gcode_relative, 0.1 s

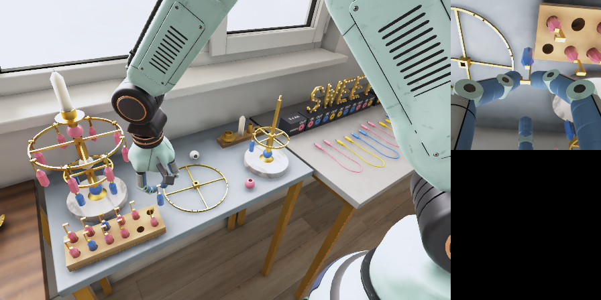R 422 238 115, 12 -7 -99, 49 87 0, 42, tips 0 -14 147, 12 6 147, -52 30 146. Base. Camera -16 363 574, 63 -46 -62, -54 -84 7

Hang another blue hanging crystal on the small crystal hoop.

G91 G1 X-2.6 Y-25.4 Z0.9 A-0.5 B0.1 C3.3 S39.1
